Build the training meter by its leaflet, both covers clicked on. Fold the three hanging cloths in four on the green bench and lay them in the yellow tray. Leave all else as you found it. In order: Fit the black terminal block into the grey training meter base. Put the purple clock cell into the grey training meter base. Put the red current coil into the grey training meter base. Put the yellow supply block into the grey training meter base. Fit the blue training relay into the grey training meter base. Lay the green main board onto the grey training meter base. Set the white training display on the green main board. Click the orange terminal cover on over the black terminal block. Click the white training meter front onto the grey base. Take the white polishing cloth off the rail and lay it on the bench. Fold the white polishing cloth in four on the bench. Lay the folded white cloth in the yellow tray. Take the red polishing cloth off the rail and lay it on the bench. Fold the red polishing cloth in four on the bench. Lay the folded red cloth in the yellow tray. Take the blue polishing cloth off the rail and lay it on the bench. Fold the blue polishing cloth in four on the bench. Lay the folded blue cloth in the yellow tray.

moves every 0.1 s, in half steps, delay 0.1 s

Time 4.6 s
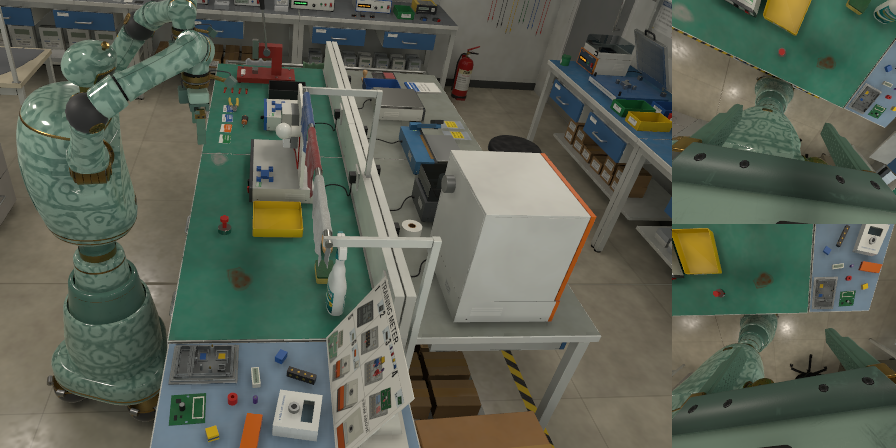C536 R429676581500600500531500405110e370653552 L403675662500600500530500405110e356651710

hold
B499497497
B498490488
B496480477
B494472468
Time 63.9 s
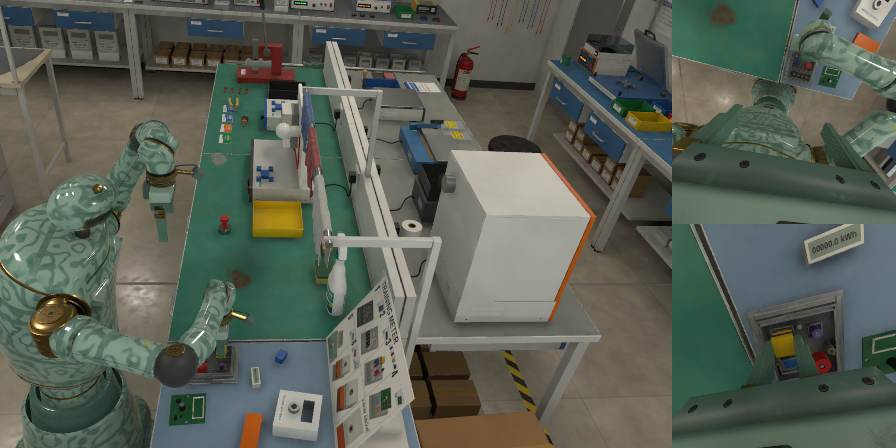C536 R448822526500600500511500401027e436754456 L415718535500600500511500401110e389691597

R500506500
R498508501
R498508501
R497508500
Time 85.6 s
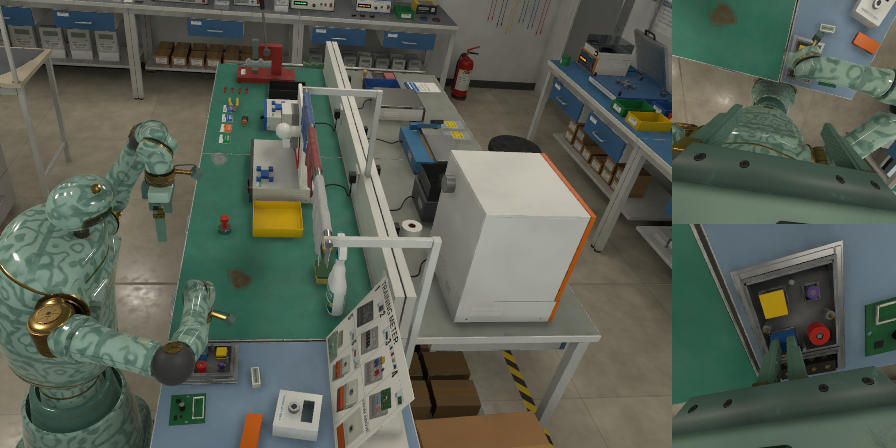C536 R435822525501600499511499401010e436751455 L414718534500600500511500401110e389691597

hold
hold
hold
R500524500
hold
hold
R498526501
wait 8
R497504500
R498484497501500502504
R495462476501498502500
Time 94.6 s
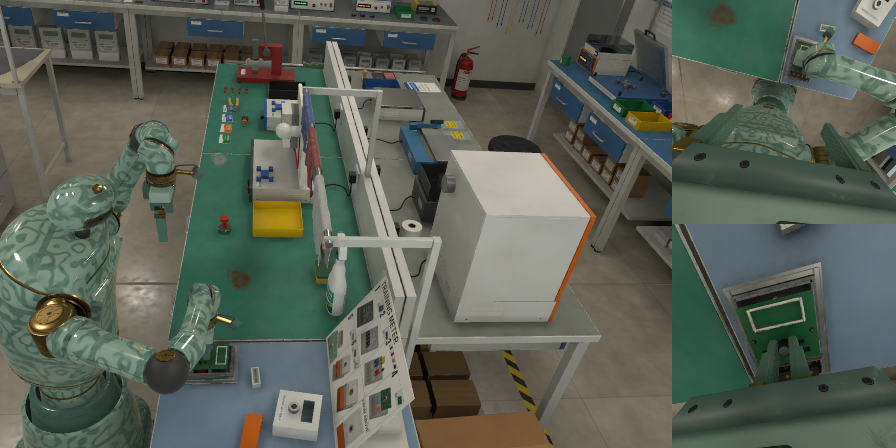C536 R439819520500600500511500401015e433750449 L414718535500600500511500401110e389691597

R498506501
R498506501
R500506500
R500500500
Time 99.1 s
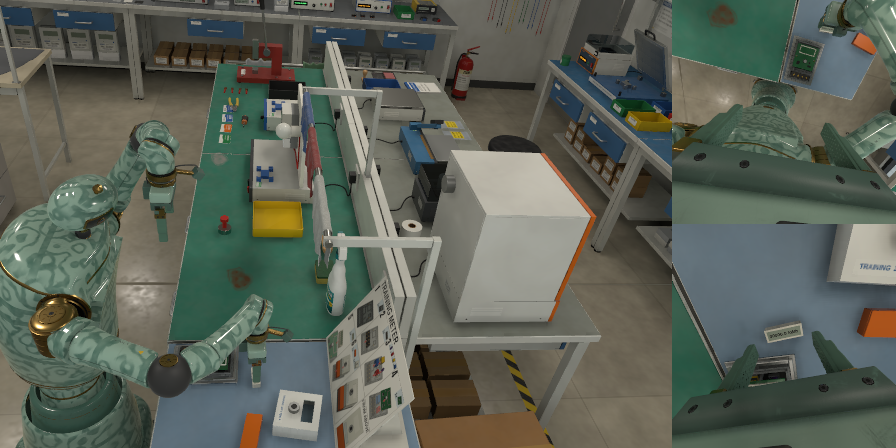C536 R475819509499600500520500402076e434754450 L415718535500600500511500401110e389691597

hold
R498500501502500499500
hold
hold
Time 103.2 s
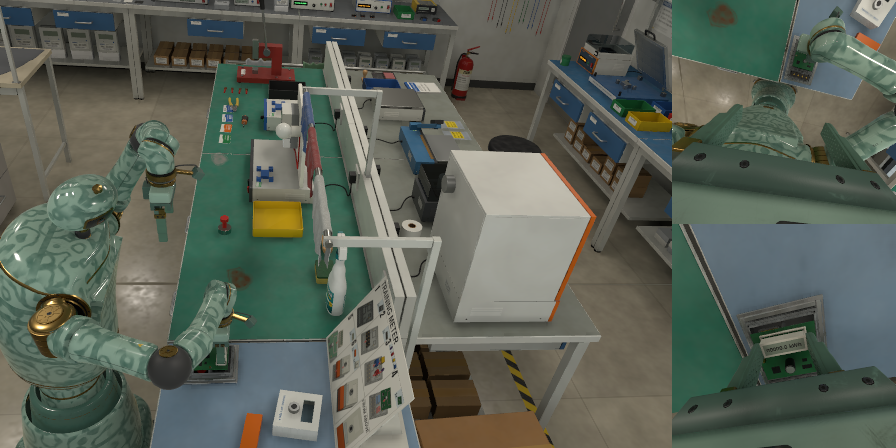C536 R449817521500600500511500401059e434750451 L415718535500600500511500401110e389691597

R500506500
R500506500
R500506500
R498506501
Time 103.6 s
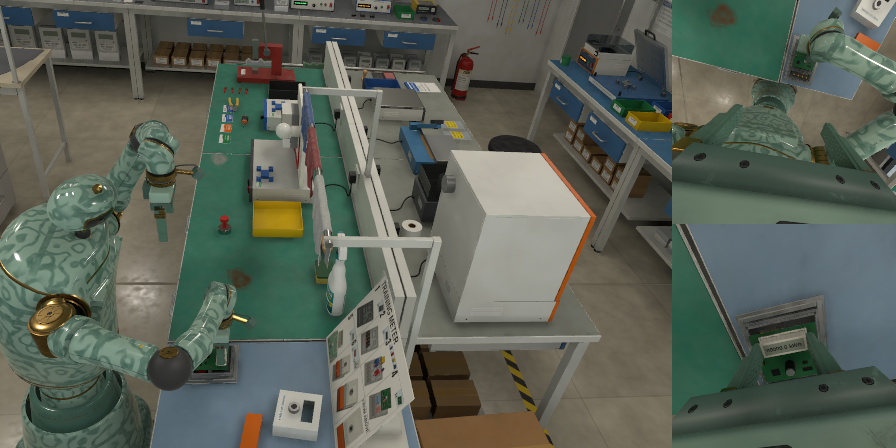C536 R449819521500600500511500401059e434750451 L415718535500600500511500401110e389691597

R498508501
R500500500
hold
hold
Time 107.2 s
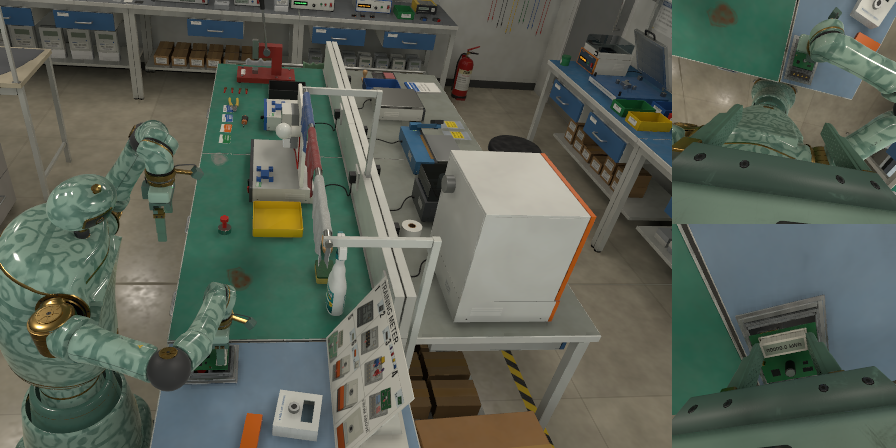C536 R449819521500600500511500401059e434751451 L414718535500600500511500401110e389691597

R497504500500500500509
R498502501
hold
hold
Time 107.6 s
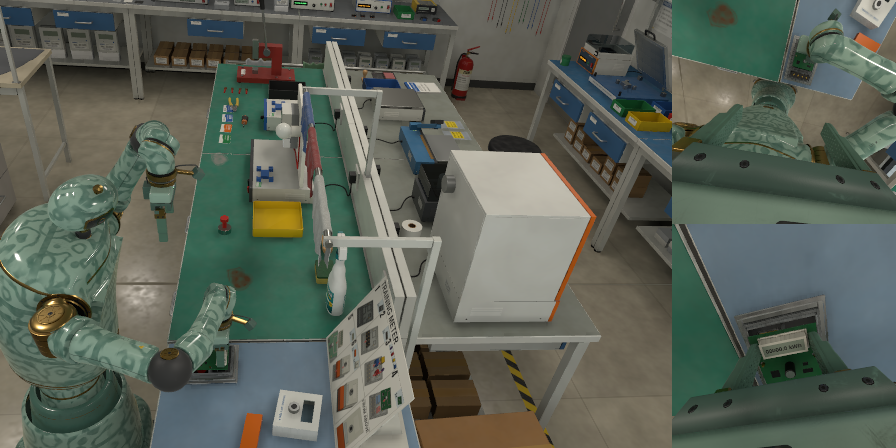C536 R449819521500600500511500401068e434751451 L415718535500600500511500401110e389691597

hold
R500476500
R499456496
R507452483499490498500
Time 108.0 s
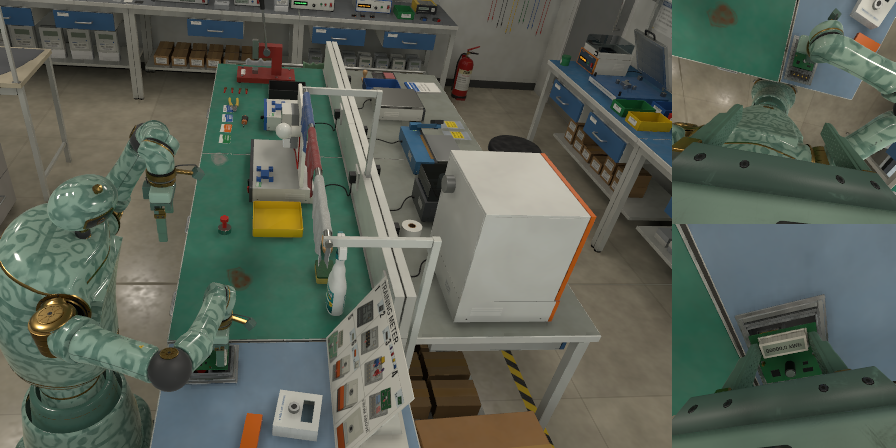C536 R449818521500600500511500401068e434750451 L415718534500600500511500401110e389691597

R514464468500478500497
R522480458498468501500
R524494451498464501500
R523500449500464500500
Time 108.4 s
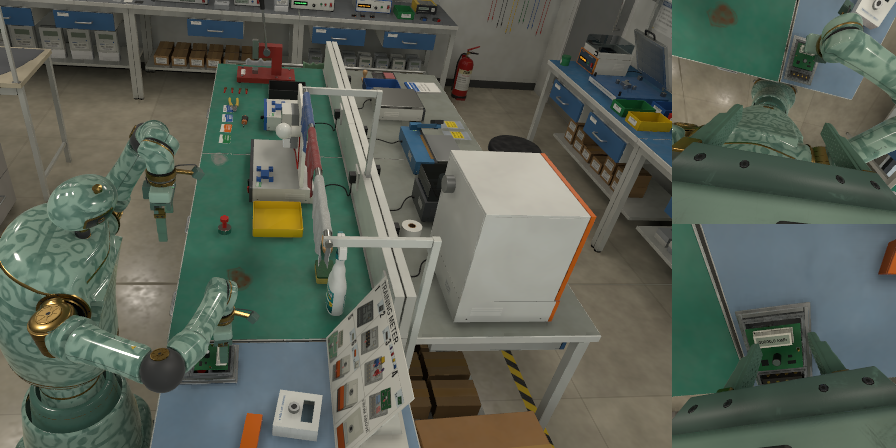C536 R452810515500600500525500403065e432747446 L414718535500600500511500401110e389691597

R525500448499464498500
R525500448499464498500
R525500448500464500496
R523500449500464500500
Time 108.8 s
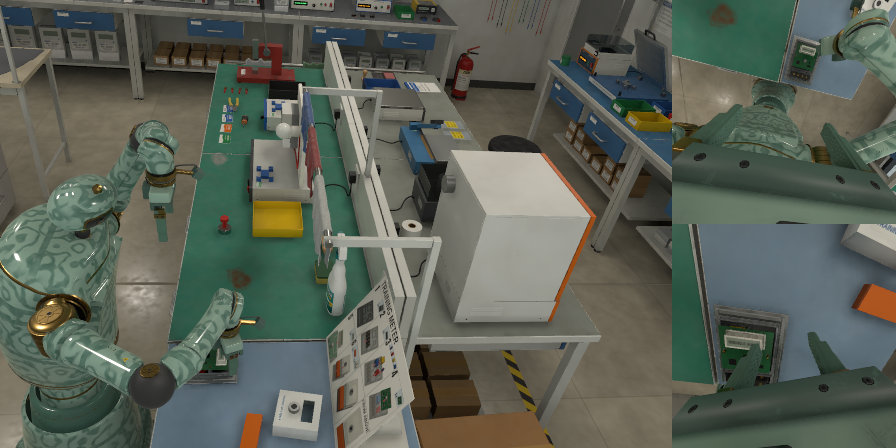C536 R457810504500600500549500413065e428750438 L414718534500600500511500401110e389691597

R523498449499464498496
R525498448499464498500
R525498448499464498500
R525500448500464500500
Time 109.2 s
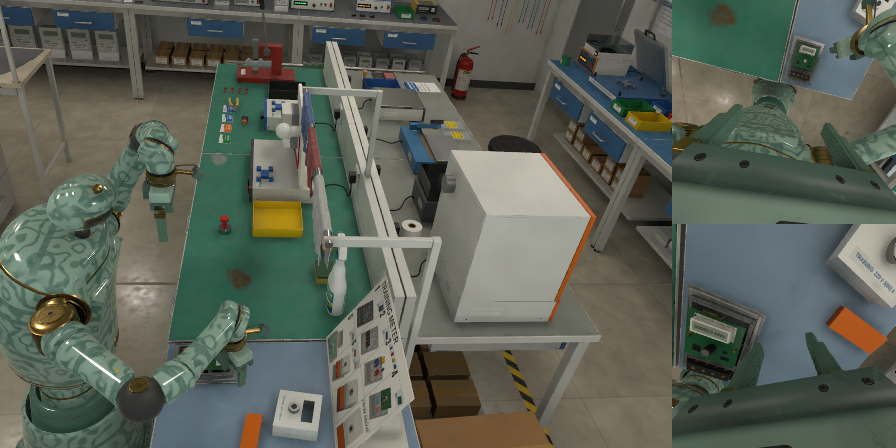C536 R463810492500600500573500431059e423754431 L414718535500600500511500401110e389691597

R524500451500464500497
R523500449499464498500
R523498449499464498500
R523498449499464498500
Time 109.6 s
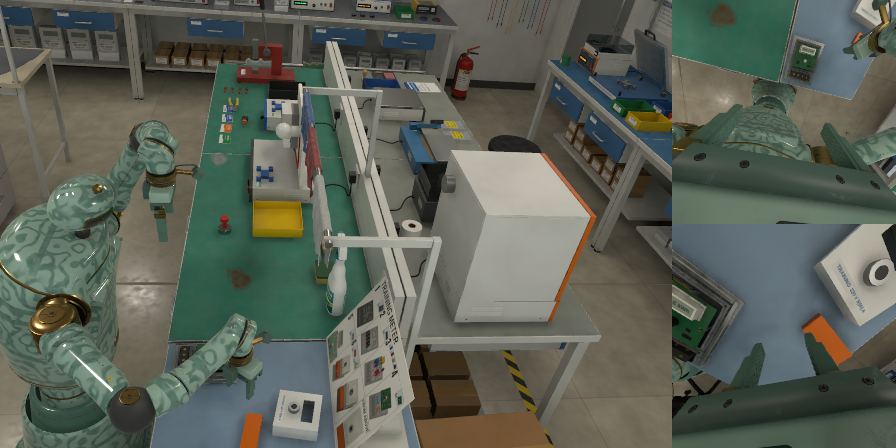C536 R468810483500600500587500450056e420756428 L415718535500600500511500401110e389691597

R525498448499464498497
R526500450499464498500
R524502451499464498500
R522510452499466498500
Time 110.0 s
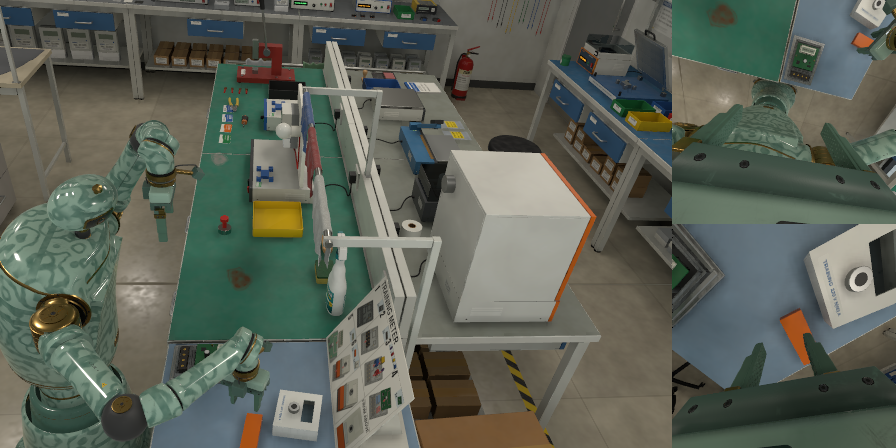C536 R473810472500600500597500474053e417758425 L415718535500600500511500401110e389691597

R518522460500470500500
R511532477500482500500
R504538492
R500526500
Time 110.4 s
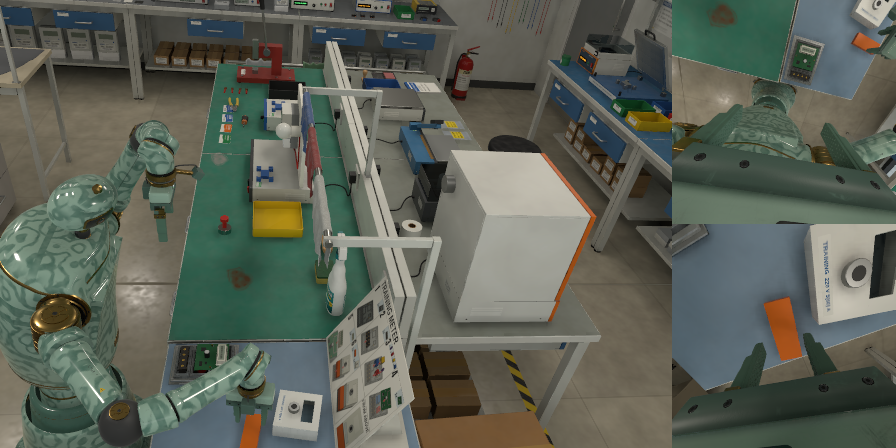C536 R477814464500600500600500495053e416761424 L415718534500600500511500401110e389691597

hold
hold
hold
R500508500
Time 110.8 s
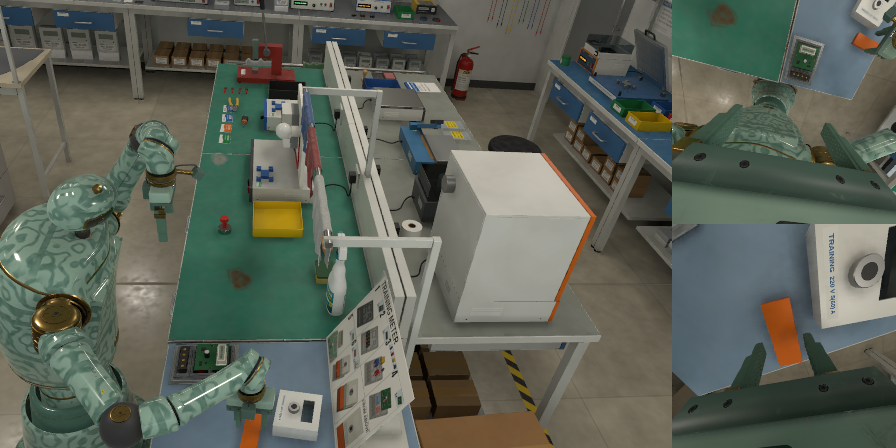C536 R477818464500600500600500495053e416763424 L414718535500600500511500401110e389691597

R499518498500500500497
R499530498
R499534498
R497532500
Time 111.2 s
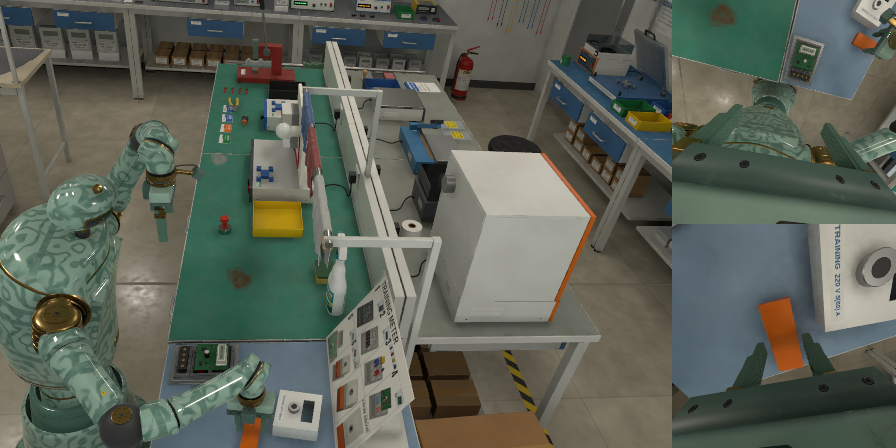C536 R477823463500600500600500495050e416764424 L415718535500600500511500401110e389691597

R497522500
hold
hold
hold
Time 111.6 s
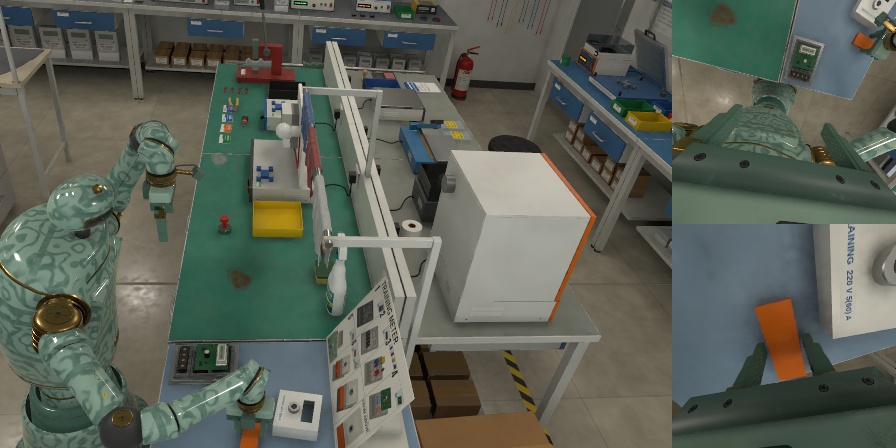C536 R477827463500600500600500495050e416767424 L415718535500600500511500401110e389691597

hold
R500500500500500500460
R500500500500500500460
R498500501500500500460
R498498501500500500490
R498498501500500500490
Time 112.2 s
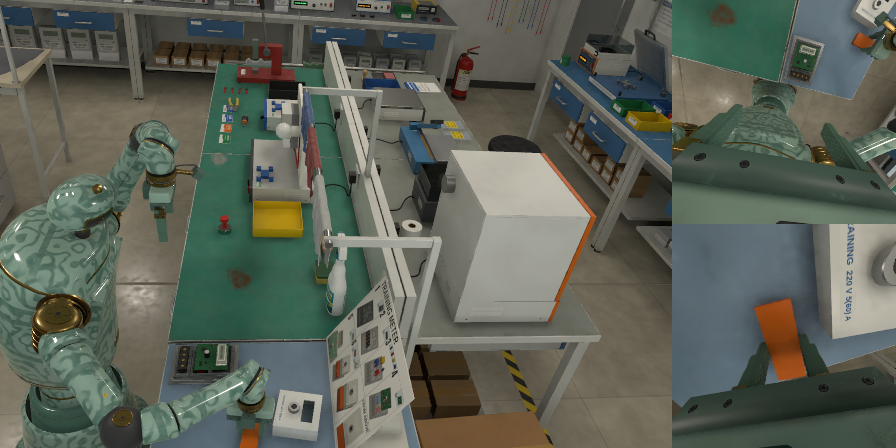C536 R477827463500600500600500495041e416767424 L415718535500600500511500401110e389691597

R500498500500500500490
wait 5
R497478500
R496454501
R490432510499498498500
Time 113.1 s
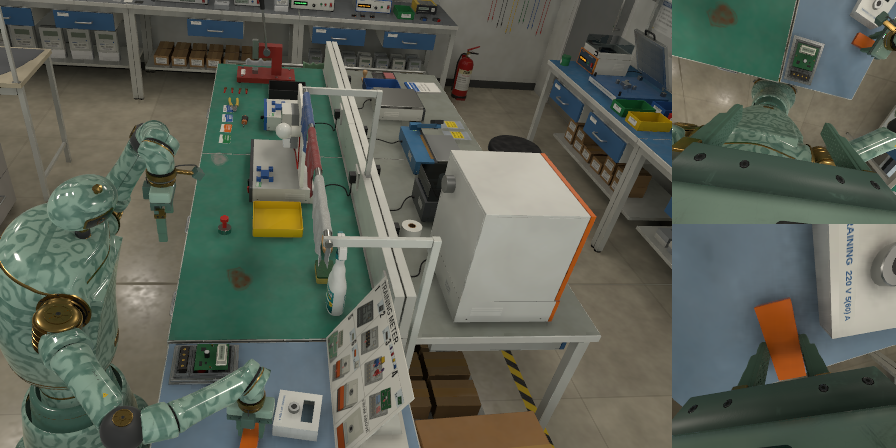C536 R477825463500600500600500495041e416766424 L415718534500600500511500401110e389691597

R476428522
R456452541500496500500
R440482560500496503500
R431498569500494503500
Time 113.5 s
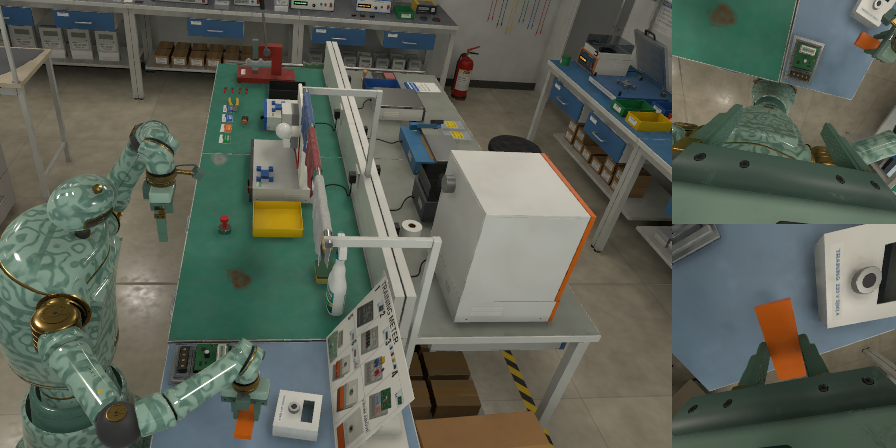C536 R470812469501600500600499497041e415760423 L414718535500600500511500401110e389691597

R429500573501494502500
R429502573501494502500
R428502571501494502500
R428500571501494502500
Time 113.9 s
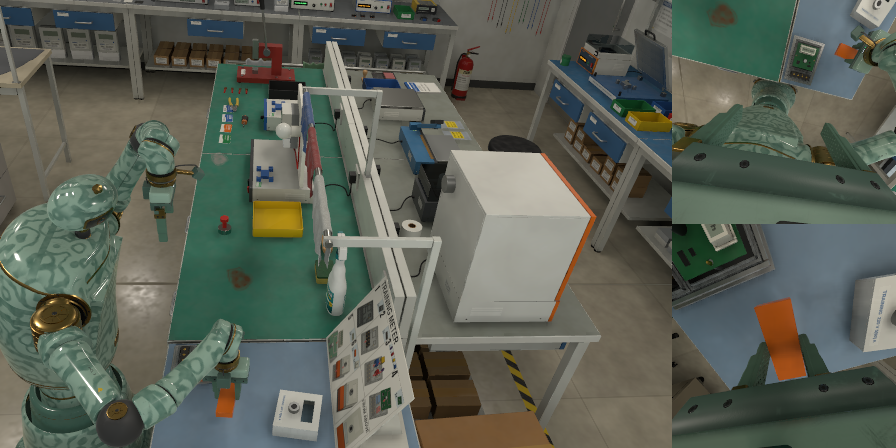C536 R458812482501600500600499500041e416760423 L414718535500600500511500401110e389691597

R428500571501494502500
R429500573501494502500
R429500573500494503500
R429500570498494501500
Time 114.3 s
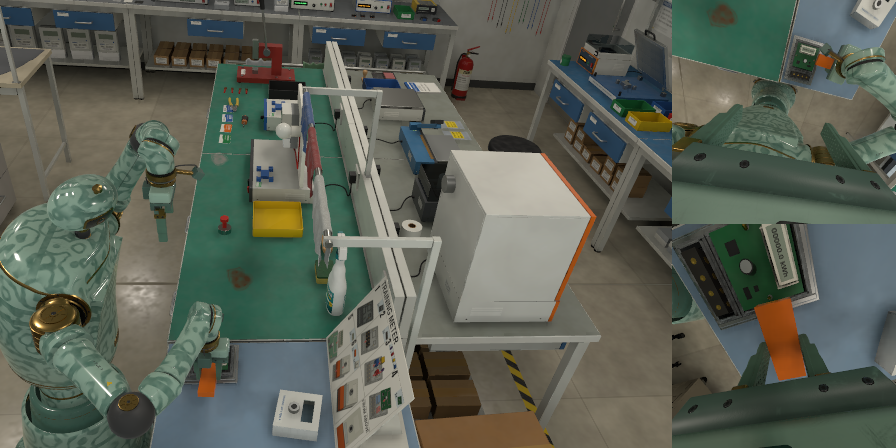C536 R441812499501600500600499505041e423758431 L415718534500600500511500401110e389691597

R429500570500494500500
R429502570501494502500
R434506566501494502500
R458518545
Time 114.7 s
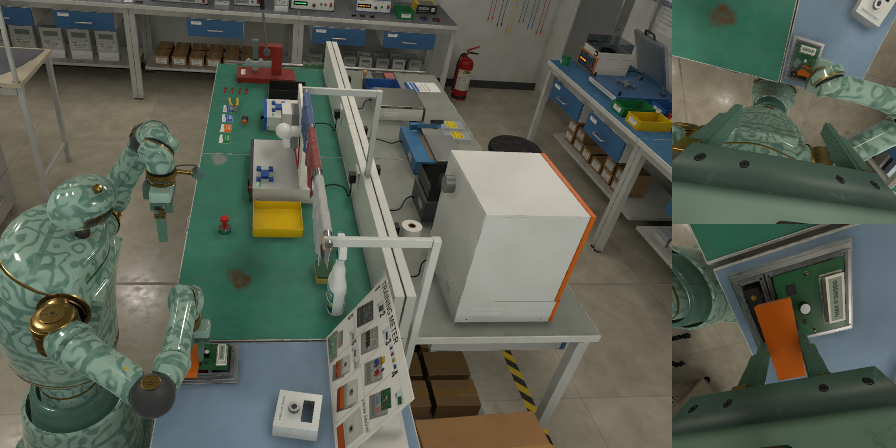C536 R429813512500600499600500509041e429757440 L414718535500600500511500401110e389691597

R481530521
R493524505
hold
hold
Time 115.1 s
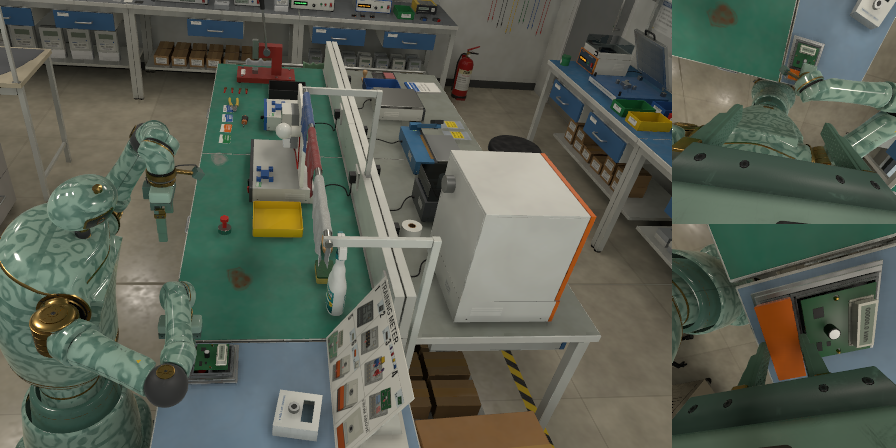C536 R423817518500600500599500510041e433759447 L415718534500600500511500401110e389691597

hold
R500500500
R500502500
R500504500
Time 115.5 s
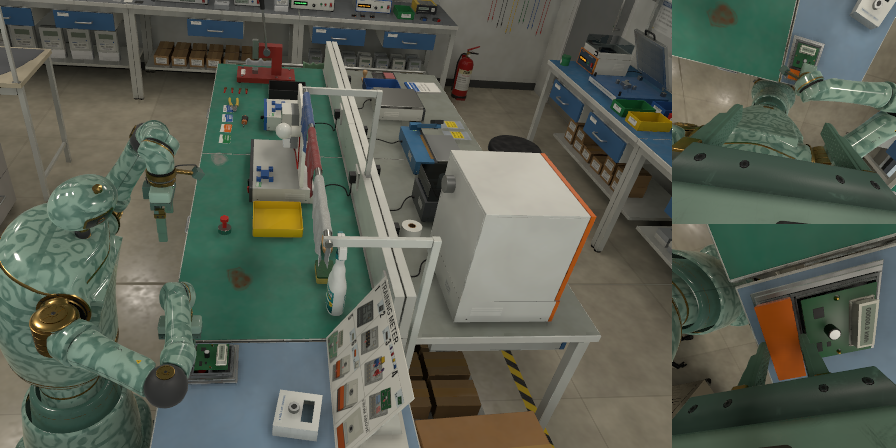C536 R423818518500600500599500510041e433759447 L415718535500600500511500401110e389691597

R500506500
R497508500
R497508500
R500508500
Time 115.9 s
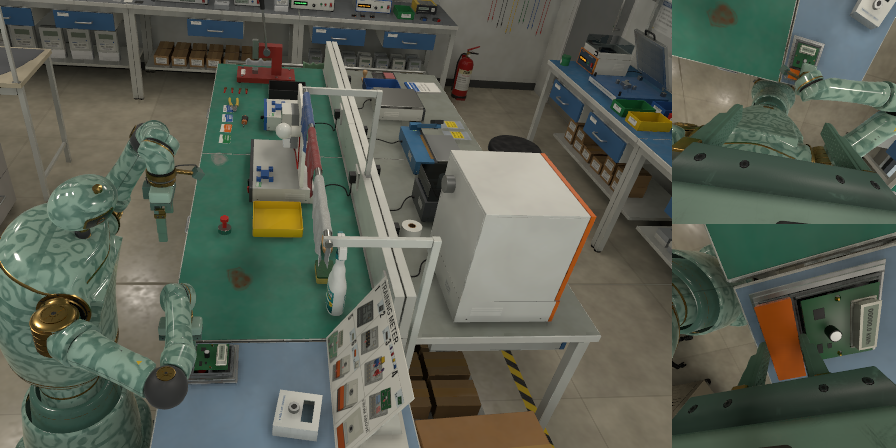C536 R423819518500600500599500510041e433760447 L415718535500600500511500401110e389691597

R500508500
R500508500
R498508501
R498508501
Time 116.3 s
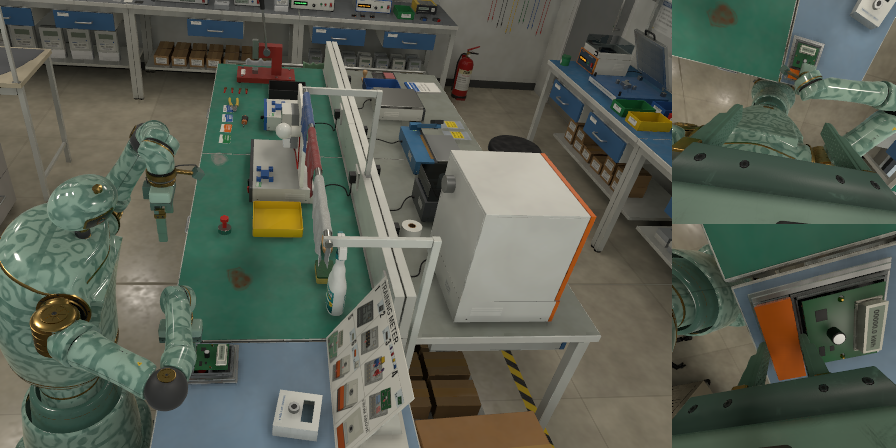C536 R423821518500600500599500510041e433762447 L415718535500600500511500401110e389691597

R500498500
R500498500
R500500500
hold
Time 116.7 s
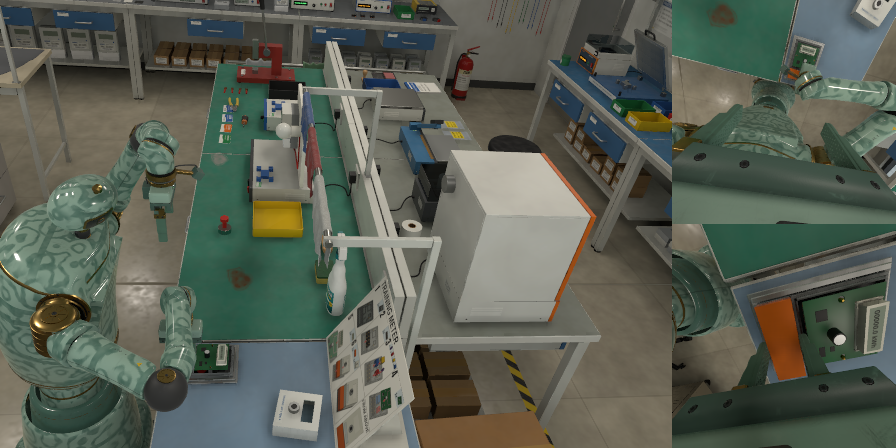C536 R423821518500600500599500510041e433762447 L415718535500600500511500401110e389691597

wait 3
R498504501
R498510501
R500514500
R500518500
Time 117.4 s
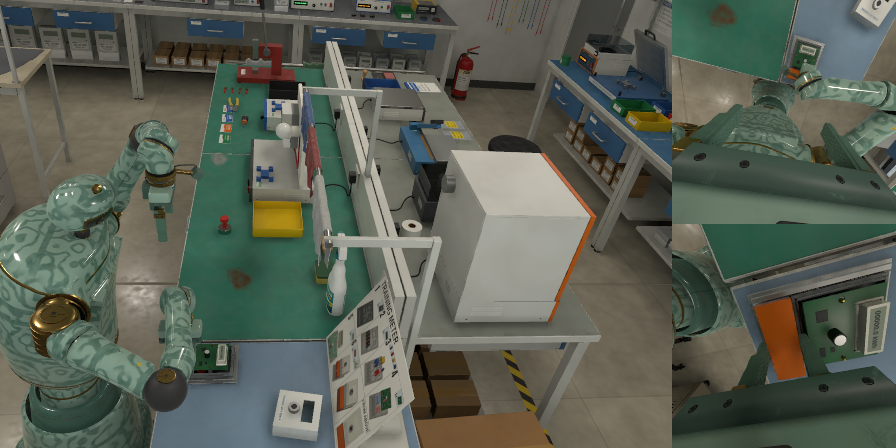C536 R423821518501600500599499510041e432762446 L414718534500600500511500401110e389691597

R500520500
R500522500
R500524500
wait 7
R500526500
hold
R500524500
hold
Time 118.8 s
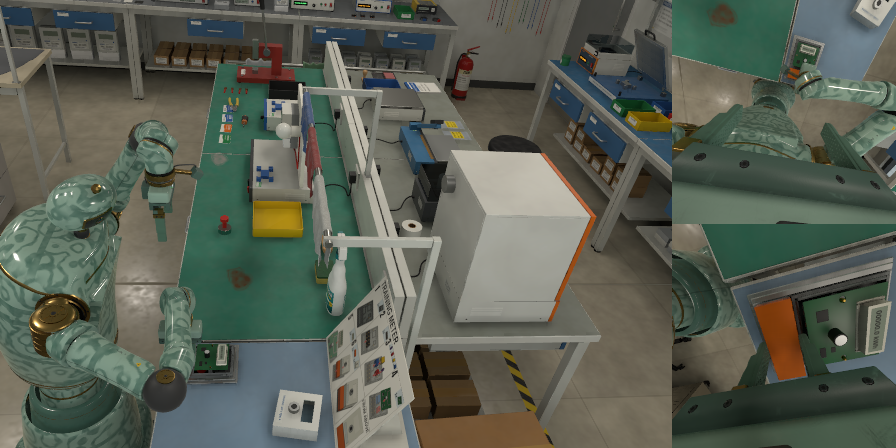C536 R423821518501600500599499510041e432763446 L414718535500600500511500401110e389691597

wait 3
R500522500
R500520500
R500514500
R500510500
R500504500
R499500498
R500498500
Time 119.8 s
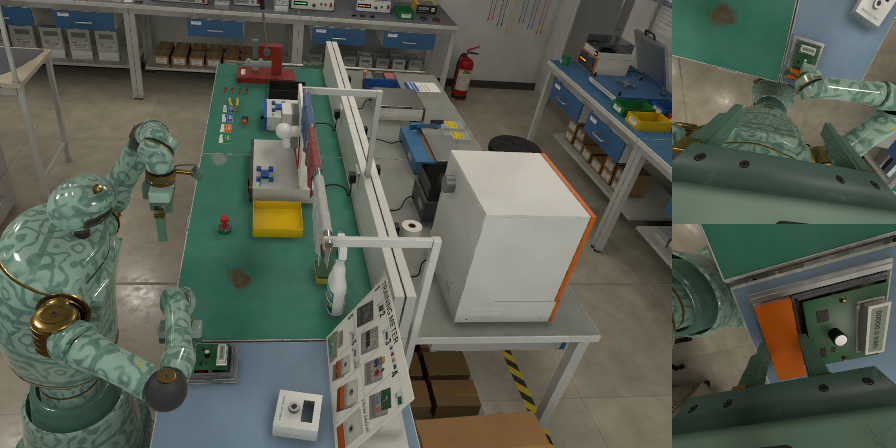C536 R423821518500600500599500510041e432762446 L414718535500600500511500401110e389691597

R500496500
R500494500
hold
hold
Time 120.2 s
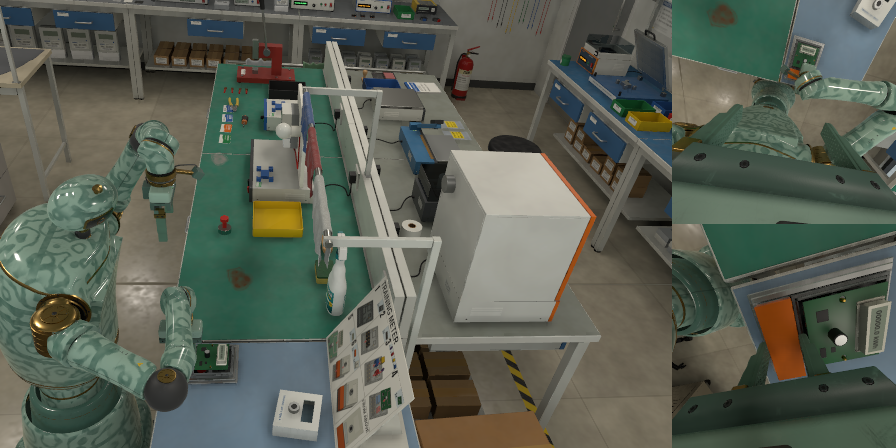C536 R423821518500600500599500510041e433762447 L415718535500600500511500401110e389691597

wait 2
R498500501
R498502501
hold
R499500498
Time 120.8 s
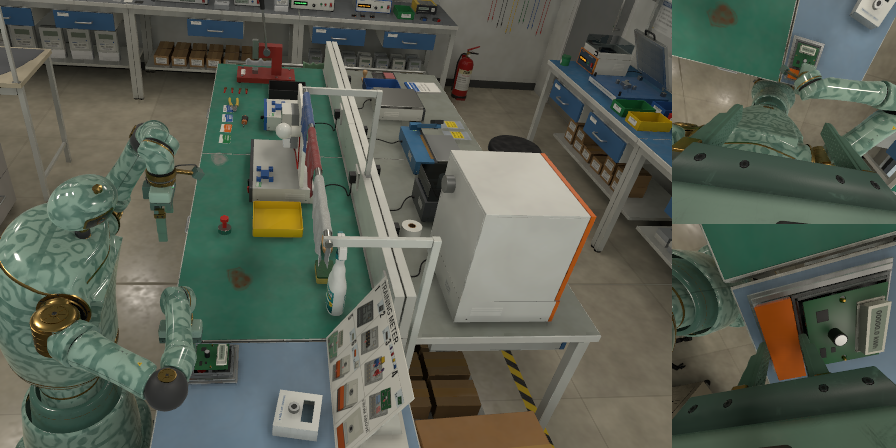C536 R423821518500600500599500510041e433762447 L414718534500600500511500401110e389691597

hold
hold
R500500500500500500510
R500498500500500500504
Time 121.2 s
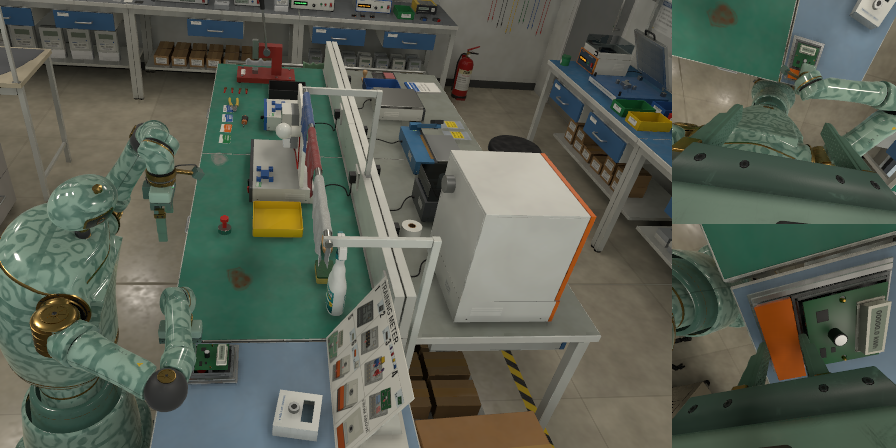C536 R423821518500600500599500510041e432762446 L414718535500600500511500401110e389691597

hold
R500502500498500501500
hold
hold
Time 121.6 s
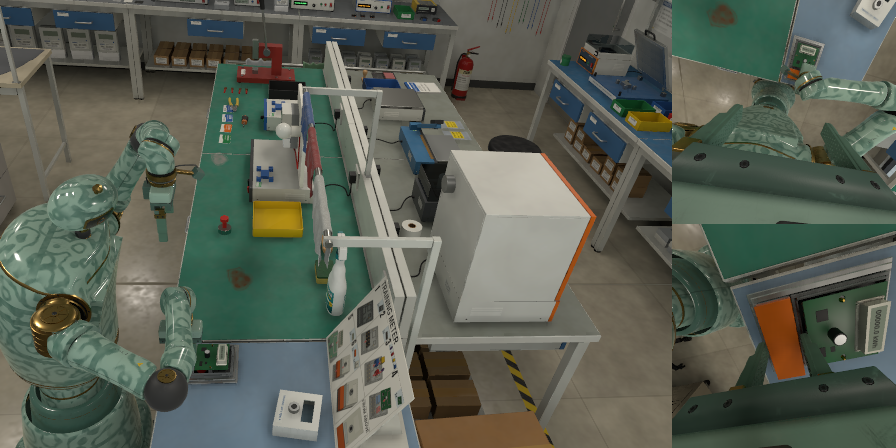C536 R423821518500600500599500510045e432762446 L415718535500600500511500401110e389691597

R497478500
R500454500500502500500
R508434497500506500500
R516432491500512500500
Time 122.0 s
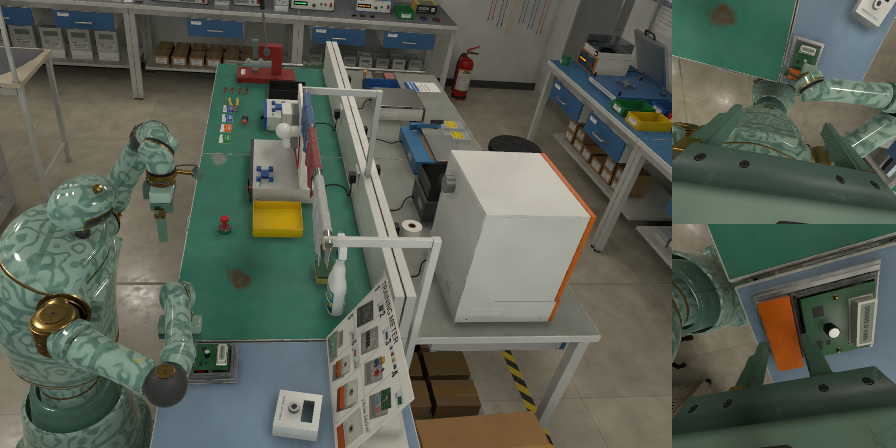C536 R423815518500600500600500509045e433758446 L415718535500600500511500401110e389691597

R532454482500522500500
R547480476500530500500
R555494473500534500500
R556498472500536500500
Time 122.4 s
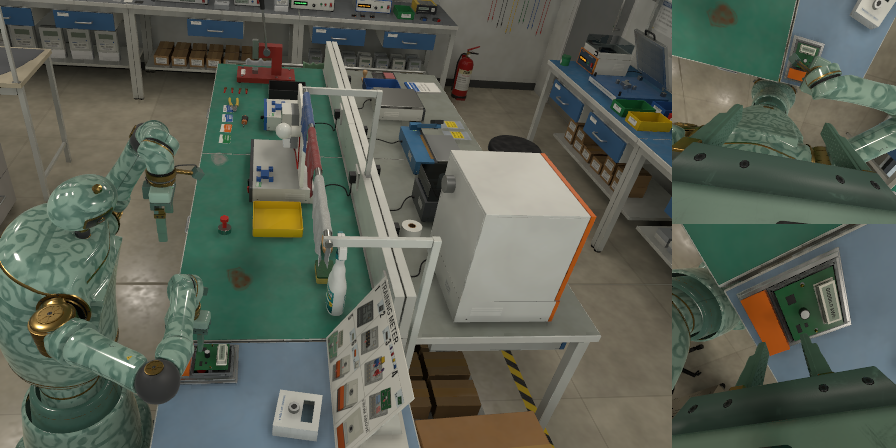C536 R433807513500600500599500489045e429750441 L415718534500600500511500401110e389691597

R556498472500536500500
R556498472500536500500
R556498472500536500500
R556498472500536500500
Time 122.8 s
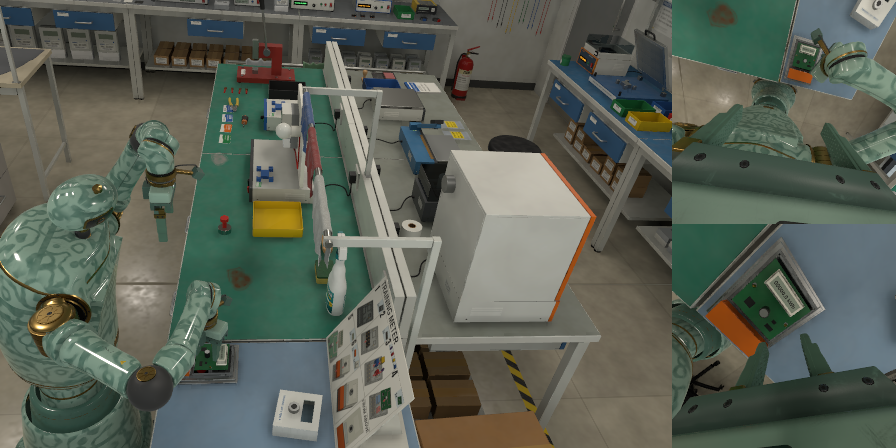C536 R443807508500600500594500466045e427750438 L414718535500600500511500401110e389691597

R556498472499536498500
R556498472499536498500
R556498472500536500500
R556496472502536499500
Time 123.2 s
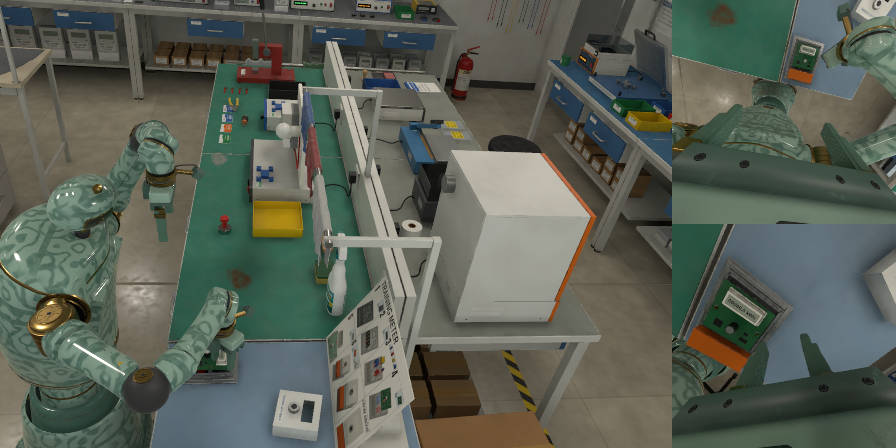C536 R457807501499600500580501440045e426750436 L415718535500600500511500401110e389691597

R556498472500536497500
R556498472499536498500
R555498473500536500500
R556496472500536500500
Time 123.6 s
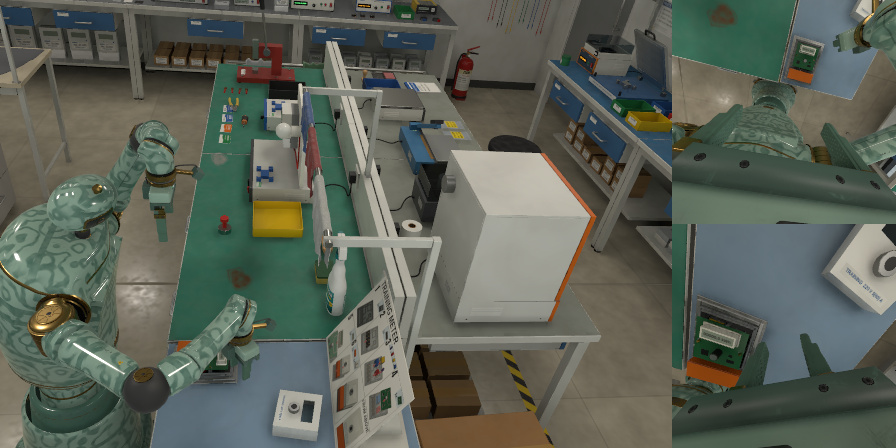C536 R469807495499600500562500421045e426749437 L415718535500600500511500401110e389691597

R556498472499536498500
R556498472499536498500
R556498472502534499500
R558496471502534499500
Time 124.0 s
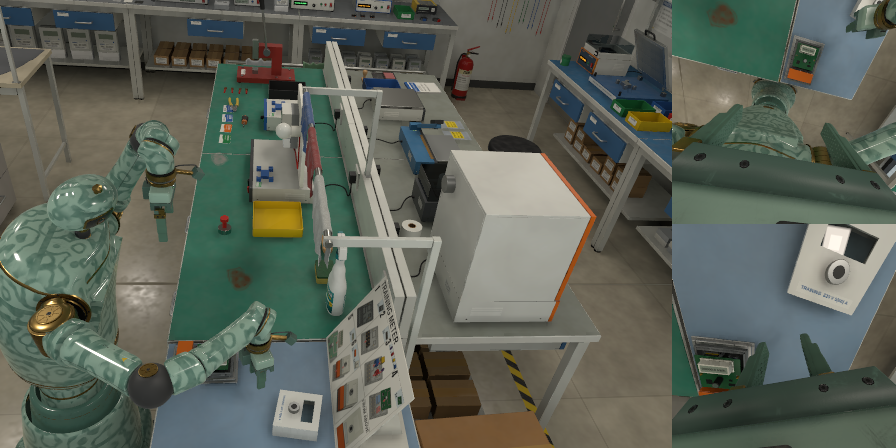C536 R481806489499600500539500408045e428749439 L415718535500600500511500401110e389691597

R556498472499536498500
R555498473499536498500
R556498472499536498500
R556498472500536500500
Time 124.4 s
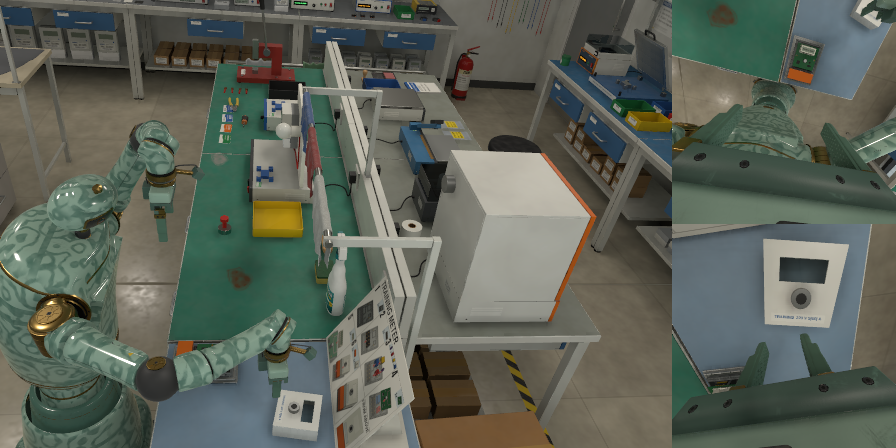C536 R491806484499600500517500401045e430749443 L415718535500600500511500401110e389691597

R556502475500536500500
R550508477500532497500
R531522485500520497500
R513532494
